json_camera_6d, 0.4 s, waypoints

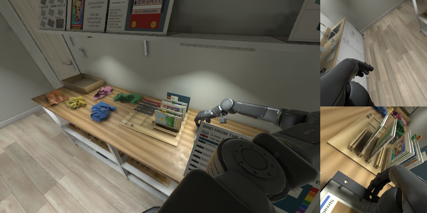R 272 128 716, 1 78 63, -89 -29 37, 17, tips 15 29 124, 23 62 126, 6 62 126, -10 43 56, -22 42 51. L -474 300 63, 0 78 62, 96 18 -22, 96, tips 15 12 123, 21 -106 124, 4 -106 125, -13 -107 122, -28 -104 102. Base. Head -43 39. Camera 618, 0 -78 -62
{"right": {"position": [0.272, 0.128, 0.716], "rotation": [-0.465, 0.562, -0.684, -0.885, -0.286, 0.367], "gripper": 0.017, "thumb": [0.015, 0.029, 0.124], "index": [0.023, 0.062, 0.126], "middle": [0.006, 0.062, 0.126], "ring": [-0.010, 0.043, 0.056], "little": [-0.022, 0.042, 0.051]}, "left": {"position": [-0.474, 0.300, 0.063], "rotation": [0.289, -0.597, 0.749, 0.957, 0.183, -0.224], "gripper": 0.096, "thumb": [0.015, 0.012, 0.123], "index": [0.021, -0.106, 0.124], "middle": [0.004, -0.106, 0.125], "ring": [-0.013, -0.107, 0.122], "little": [-0.028, -0.104, 0.102]}, "base": [0.000, 0.000, 0.000], "head": [-0.753, 0.673]}

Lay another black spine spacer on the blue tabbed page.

{"right": {"position": [0.272, 0.133, 0.720], "rotation": [-0.465, 0.564, -0.683, -0.885, -0.283, 0.369], "gripper": 0.003, "thumb": [0.016, 0.041, 0.122], "index": [0.022, 0.055, 0.124], "middle": [0.006, 0.057, 0.123], "ring": [-0.010, 0.044, 0.055], "little": [-0.022, 0.042, 0.051]}, "left": {"position": [-0.474, 0.300, 0.065], "rotation": [0.295, -0.596, 0.747, 0.955, 0.186, -0.229], "gripper": 0.096, "thumb": [0.015, 0.012, 0.123], "index": [0.021, -0.106, 0.124], "middle": [0.004, -0.106, 0.125], "ring": [-0.013, -0.107, 0.122], "little": [-0.028, -0.104, 0.102]}, "base": [0.001, 0.000, -0.001], "head": [-0.751, 0.672]}
